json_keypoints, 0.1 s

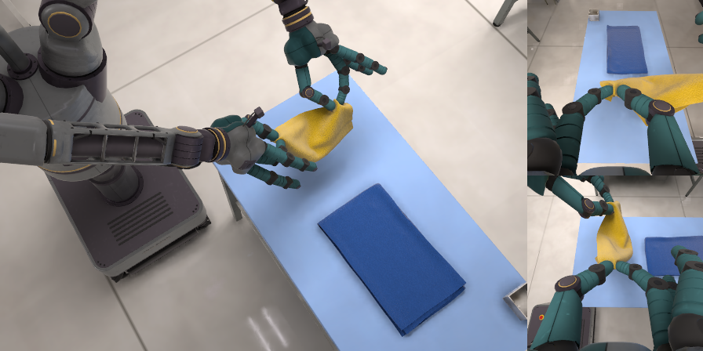R 556 491 1115, -1 69 -72, 100 2 0, 3, tips 0 -18 231, 37 129 230, 0 13 234, -37 129 230. L 524 719 1077, 76 0 -65, 0 -100 0, 5, tips 0 18 232, 37 -158 212, 0 -15 235, -37 -156 214. Camera 1093 176 2396, -34 17 -93, 54 84 -5
{"right": {"points": [556.9, 408.6, 1201.8, 544.2, 491.3, 1115.0, 567.4, 491.6, 1115.0], "thumb": [0.0, -18.2, 231.4], "index": [36.8, 128.5, 230.1], "middle": [0.0, 13.3, 233.5], "ring": [-36.8, 128.6, 230.3]}, "left": {"points": [432.9, 719.1, 1154.8, 524.4, 706.5, 1077.2, 524.4, 731.7, 1077.1], "thumb": [0.0, 18.4, 232.5], "index": [36.8, -158.2, 211.9], "middle": [0.0, -15.1, 235.2], "ring": [-36.8, -155.7, 214.2]}}

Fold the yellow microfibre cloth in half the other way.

{"right": {"points": [555.3, 421.0, 1231.6, 544.5, 506.3, 1147.3, 564.5, 506.6, 1147.4], "thumb": [0.0, -13.2, 229.4], "index": [36.9, 127.5, 231.1], "middle": [0.0, 6.3, 230.5], "ring": [-36.9, 127.6, 231.3]}, "left": {"points": [411.9, 707.4, 1125.6, 510.5, 697.4, 1057.2, 510.5, 717.4, 1057.1], "thumb": [0.0, 15.9, 231.4], "index": [36.9, -157.9, 212.2], "middle": [0.0, -12.1, 234.1], "ring": [-36.9, -160.2, 210.1]}}
